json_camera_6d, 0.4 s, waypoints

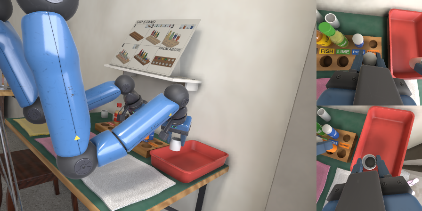R 67 127 833, 6 69 72, 94 20 -27, 42. L -46 92 960, 35 76 54, 63 24 -74, 36. Base. Camera 384, 15 -97 -19
{"right": {"position": [0.067, 0.127, 0.833], "rotation": [0.329, -0.692, 0.643, 0.943, 0.201, -0.267], "gripper": 0.042}, "left": {"position": [-0.046, 0.092, 0.960], "rotation": [0.694, -0.602, 0.394, 0.627, 0.236, -0.743], "gripper": 0.036}, "base": [0.000, 0.000, 0.000]}

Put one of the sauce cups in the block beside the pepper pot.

{"right": {"position": [0.067, 0.127, 0.833], "rotation": [0.324, -0.694, 0.642, 0.944, 0.200, -0.261], "gripper": 0.039}, "left": {"position": [0.001, 0.101, 0.977], "rotation": [0.690, -0.603, 0.400, 0.636, 0.240, -0.733], "gripper": 0.033}, "base": [-0.001, 0.000, 0.000]}
